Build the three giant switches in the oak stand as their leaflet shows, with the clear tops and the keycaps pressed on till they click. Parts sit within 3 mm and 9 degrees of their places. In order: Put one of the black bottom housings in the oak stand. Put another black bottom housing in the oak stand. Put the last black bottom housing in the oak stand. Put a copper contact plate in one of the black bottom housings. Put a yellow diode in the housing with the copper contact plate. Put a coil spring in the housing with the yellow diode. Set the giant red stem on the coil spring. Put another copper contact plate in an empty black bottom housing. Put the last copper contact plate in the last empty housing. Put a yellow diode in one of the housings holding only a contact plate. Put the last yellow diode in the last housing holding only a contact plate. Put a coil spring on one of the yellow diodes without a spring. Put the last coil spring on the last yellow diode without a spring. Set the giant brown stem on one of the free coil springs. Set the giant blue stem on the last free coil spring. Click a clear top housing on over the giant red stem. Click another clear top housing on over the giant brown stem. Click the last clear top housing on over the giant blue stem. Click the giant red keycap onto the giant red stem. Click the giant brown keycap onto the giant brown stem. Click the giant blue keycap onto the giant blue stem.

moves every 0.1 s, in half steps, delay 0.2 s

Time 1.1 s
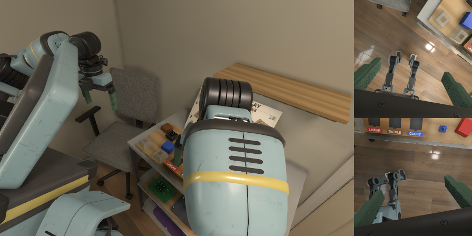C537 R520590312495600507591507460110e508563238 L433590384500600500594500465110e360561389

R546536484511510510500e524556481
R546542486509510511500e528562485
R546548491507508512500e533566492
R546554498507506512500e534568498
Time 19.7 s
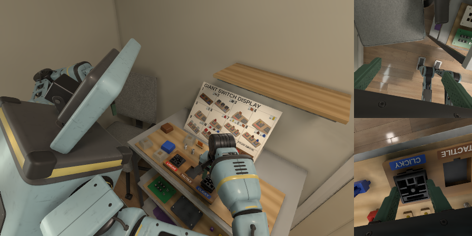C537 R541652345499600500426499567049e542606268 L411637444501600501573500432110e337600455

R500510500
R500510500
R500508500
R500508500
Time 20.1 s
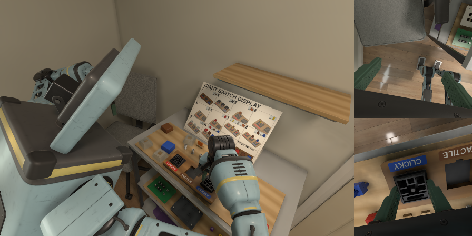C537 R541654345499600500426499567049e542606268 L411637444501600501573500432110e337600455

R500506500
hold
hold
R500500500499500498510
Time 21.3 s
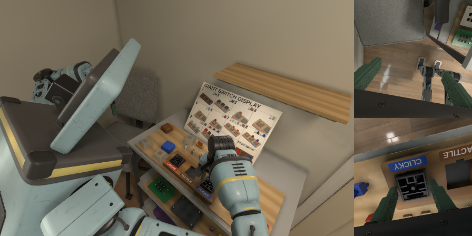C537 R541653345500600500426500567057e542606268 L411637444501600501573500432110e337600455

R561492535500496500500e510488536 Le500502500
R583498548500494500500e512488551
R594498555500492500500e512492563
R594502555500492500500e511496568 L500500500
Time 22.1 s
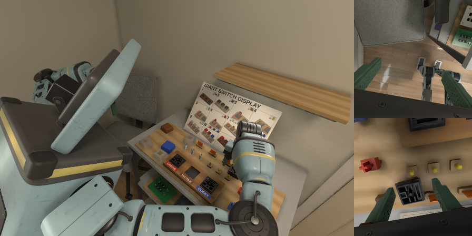C537 R570651362499600500421499561067e546603287 L411637444501600501573500432110e337600455

R508510505
hold
hold
R502510499
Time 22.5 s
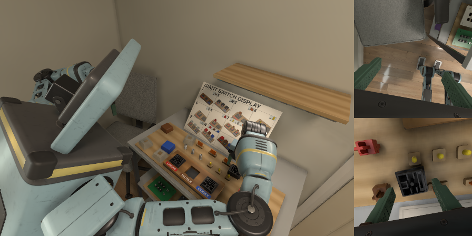C537 R575653364499600501420499560067e546604293 L411637444501600501573500432110e337600455

R502520499
R502526499
R500524500
R500516500
R500506500500500500479
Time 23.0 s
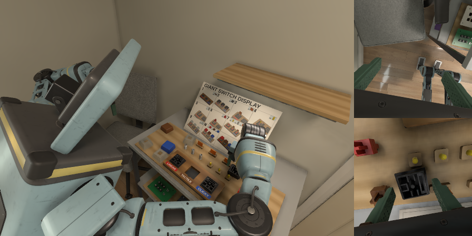C537 R575657364499600501420499560067e546606292 L411637444501600501573500432110e337600455

hold
hold
hold
R500498500
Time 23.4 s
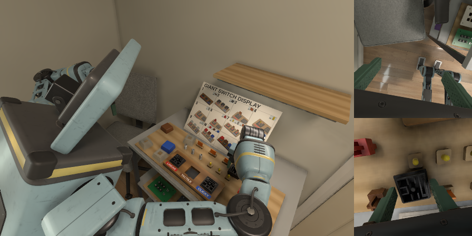C537 R575659364499600501420499560053e546607292 L411637444501600501573500432110e337600455

R500486500
R497470499500500500496
R490448499500508500500
R477436497500520500500
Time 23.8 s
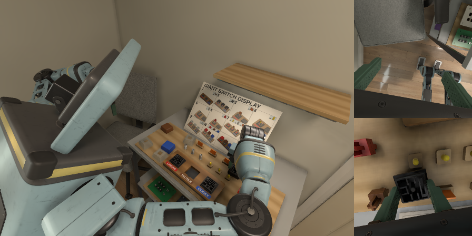C537 R575658364499600501420499560049e546606292 L411637444501600501573500432110e337600455

R452450494498546501500e495474484
R428474493498570501500
R416492493500580500500
R413498492500584500500
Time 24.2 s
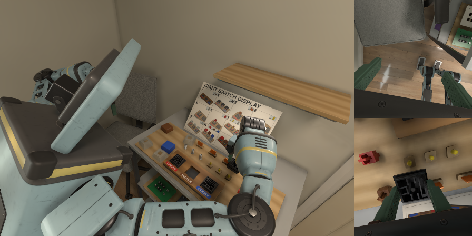C537 R570647364499600501431499573049e546602290 L411637444501600501573500432110e337600455

R411500493498586501500e497492483
R411500493498586501500e497488488
R410500491500586500500e498494489
R411504493500586500500e499492494
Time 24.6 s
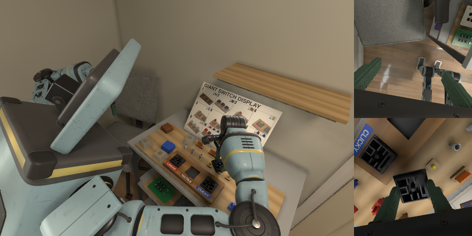C537 R551645362500600501485499599049e545601285 L411637444501600500573500432110e337600455

R413516492501586502500
R424520495501574502500
R447524495501552502500
R473522498498528501500
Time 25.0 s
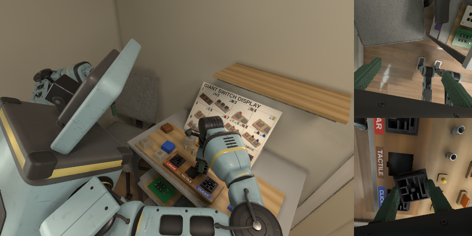C537 R532647360500600501546499589049e545599284 L411637444501600500573500432110e337600455

R490514499498512501500
hold
hold
hold
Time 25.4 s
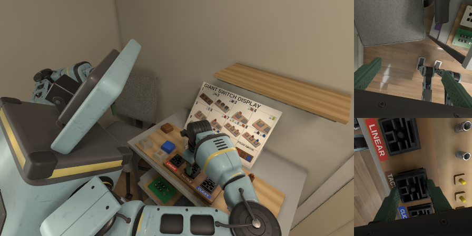C537 R525651359500600500567500574049e545600285 L411637444501600501573500432110e337600455

hold
R503502501
R502504499
R502508499
R500508500
R500510500
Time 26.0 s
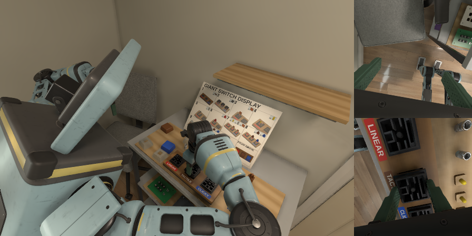C537 R525651359499600500567500574049e545601285 L411637444501600501573500432110e337600455

R500510500
R500510500
R500510500
R500510500
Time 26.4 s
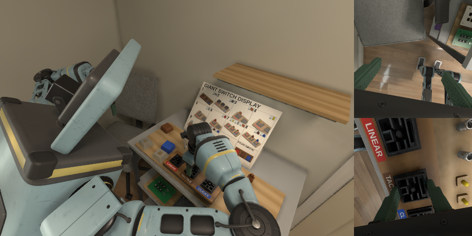C537 R525653359499600500567500574049e545601285 L411637444501600501573500432110e337600455

R500506500
R500502500
hold
hold
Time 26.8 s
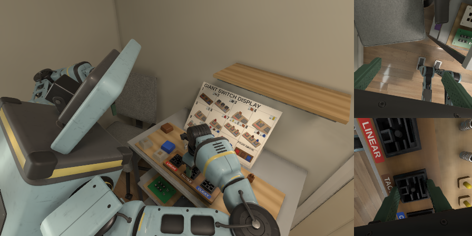C537 R525655359499600500567500574049e545602285 L411637444501600501573500432110e337600455

R500500500500500500510
R500500500500500500508
hold
hold
R500494500
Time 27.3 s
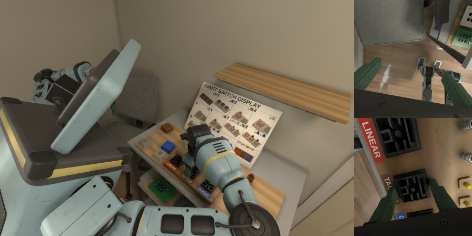C537 R525655359499600500567500574057e545602285 L411637444501600501573500432110e337600455

R500480500
R501472502
R499478503
R504488514500514500483e499484510
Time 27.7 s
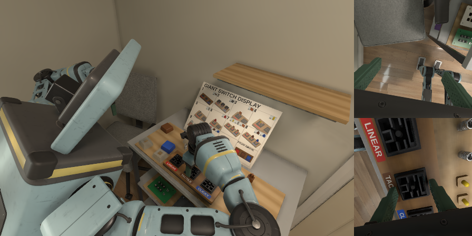C537 R525653359500600500567500574057e545602285 L411637444501600501573500432110e337600455

R512494539500542500500
R521498569500570500500
R528500593500592500500
R532502607500606500500e493488593
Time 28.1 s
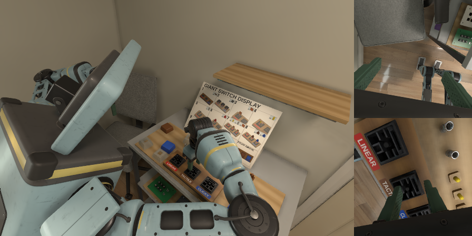C537 R527650365499600500581500559040e545599288 L411637444501600501573500432110e337600455

R533502611502610499500e486486600
R533500609502610499500e480492599
R533500604500606500500e473494598
R528504588500590500500e472496585
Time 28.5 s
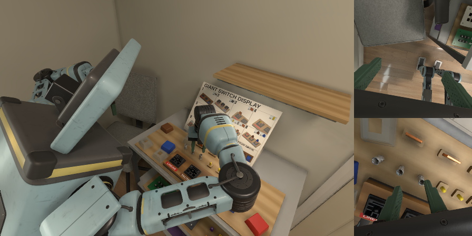C537 R533650388499600500599501486040e544596308 L411637444501600501573500432110e337600455

R518508560502560499500
R509510530502532499500
hold
R501502502
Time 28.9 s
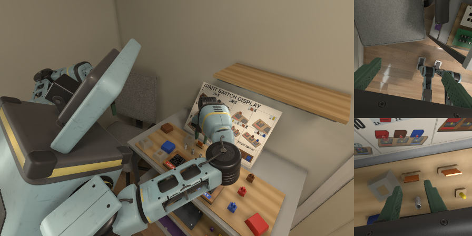C537 R538652404499600500576501435040e539596326 L411637444501600501573500432110e337600455

R502500499502500499500
hold
R500500500
hold
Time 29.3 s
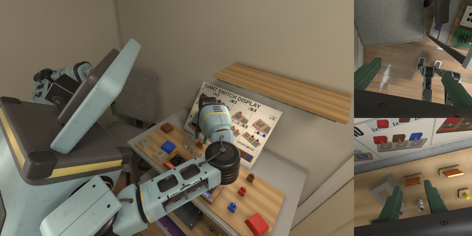C537 R539652404499600501574501433040e538597327 L411637444501600501573500432110e336600455

hold
R500510500
R500520500
R501526502
R501524502
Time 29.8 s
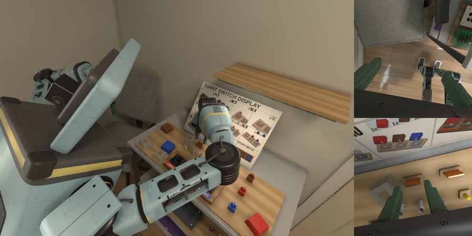C537 R539653404499600501574501433040e538597326 L411637444501600501573500432110e336600455

R500516500
R499506498500498500487
hold
R500500500500500500500
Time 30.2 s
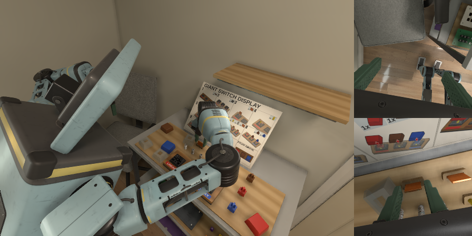C537 R539658404499600501574501433037e539599327 L411637444501600501573500432110e336600455

hold
R500496500500500500497
R500486500
R498470501
R496450498
R488440488e498468492
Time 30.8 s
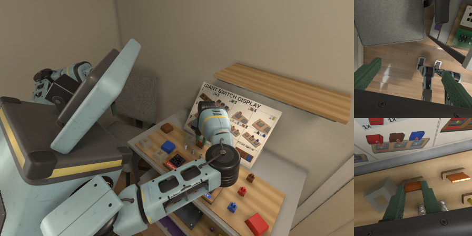C537 R539656404499600501574501433029e539599327 L411637444501600501573500432110e336600455

R465456465e506470468
R440482440e515482448
R422496421e519488435
R415498414e515490437
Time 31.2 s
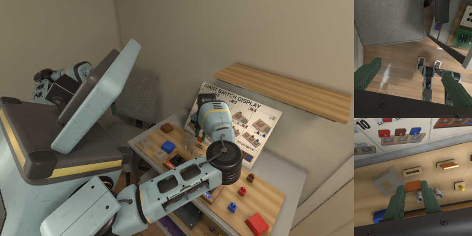C537 R535646401499600501575501433029e539593323 L411637444501600500573500432110e337600455

R417500417e511490444
R427502427
R452508452498502501500
R477510477
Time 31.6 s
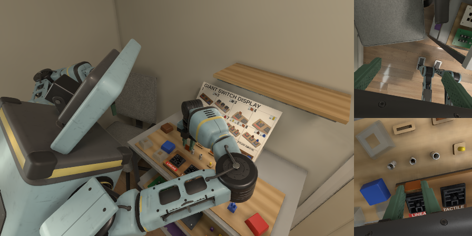C537 R518645384500600501575501433029e542591310 L411637444501600500573500432110e337600455

R491508494
hold
hold
hold
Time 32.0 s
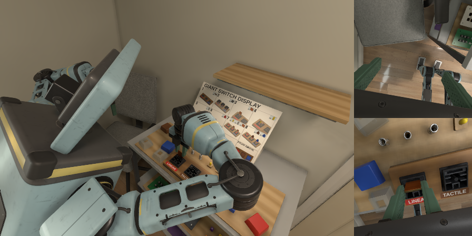C537 R511647377499600500574501433029e543591306 L411637444501600501573500432110e336600455

hold
R500502500500498500500
R500506500
R500508500
R500510500
R500512500
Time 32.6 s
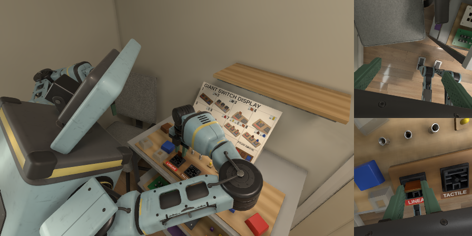C537 R511647377499600500575501433029e543592307 L411637444501600501573500432110e337600455

R500512500
R500510500
R500510500
R500510500
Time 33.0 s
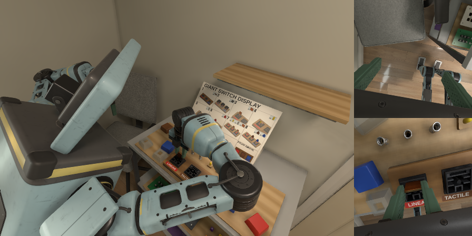C537 R511650377499600500574501433029e543593307 L411637444501600501573500432110e337600455

R500512500
R500512500
R500508500
hold
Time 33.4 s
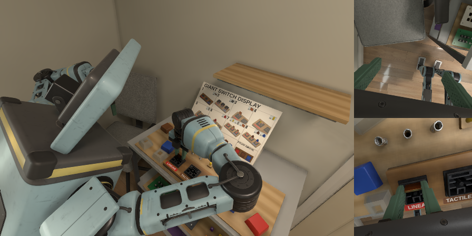C537 R511652377499600500574501433029e544594307 L411637444501600501573500432110e337600455

hold
R500500500500500500508
hold
hold
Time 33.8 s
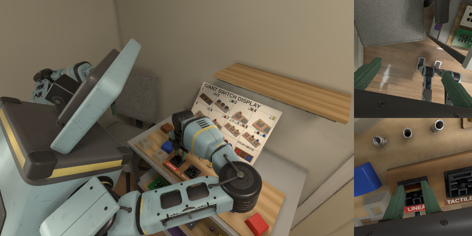C537 R511653377499600500574501433029e544594307 L411637444501600501573500432110e337600455

hold
R500498500
R500486500
R500474500
R502474499
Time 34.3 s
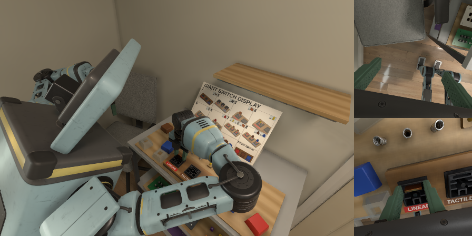C537 R511653377499600500574501433037e544594307 L411637444501600501573500432110e337600455

R506480499500500500482
R531488497
R560496494e503500475
R593500490
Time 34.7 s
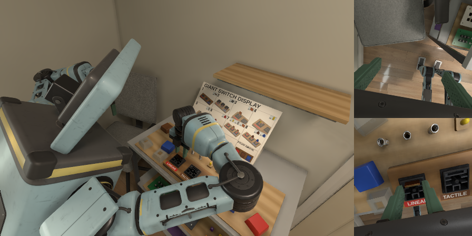C537 R512648377499600500575501433026e543593306 L411637444501600501573500432110e337600455

R612502488
R617514488
R609526490
R579532492
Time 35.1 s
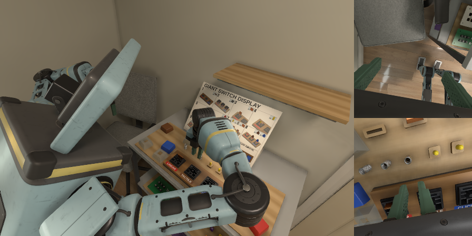C537 R533648375499600501574501433019e545594299 L411637444501600501573500432110e336600455

R546530495e501508495
R518518499
hold
hold
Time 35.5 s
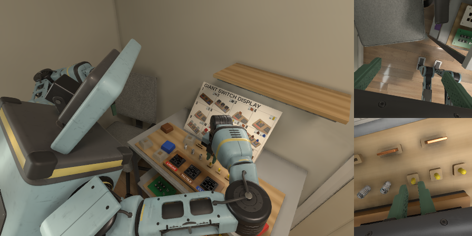C537 R548654374499600500574501433019e545599296 L411637444501600501573500432110e336600455

hold
R500510500500502500500
R501522502
R500526500
R500522500
